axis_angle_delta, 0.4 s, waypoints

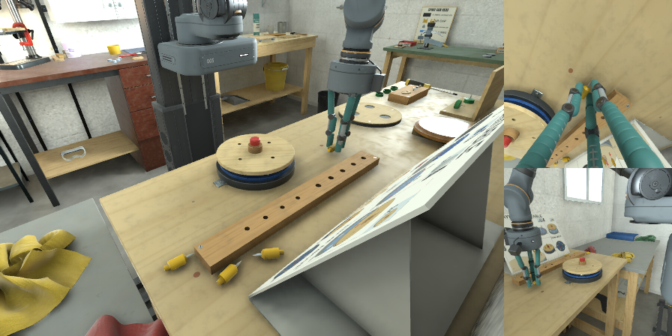R 569 83 886, 2 -10 -99, 20 97 -9, 20. Base. Camera 912 -472 1213, -66 52 -54, 63 77 -3

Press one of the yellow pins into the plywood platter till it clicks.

position: 0.1 -2.7 2.9; rotation: 0.96 -0.21 -0.20 13.4; gripper: 1.1
base: 0.0 0.0 0.0
